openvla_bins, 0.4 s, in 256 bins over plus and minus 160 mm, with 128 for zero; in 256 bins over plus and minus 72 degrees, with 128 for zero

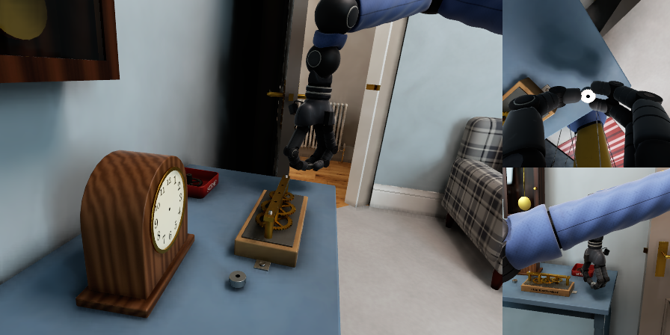R 145 2 766, -7 94 32, 82 -13 56, 12, tips 0 -18 158, 15 16 160, -15 16 160. Base. Camera 299, 7 -95 -32

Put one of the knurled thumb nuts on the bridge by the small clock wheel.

108 111 85 133 58 105 0 128 128 128 128 128 128 128 128 128 128 128 128
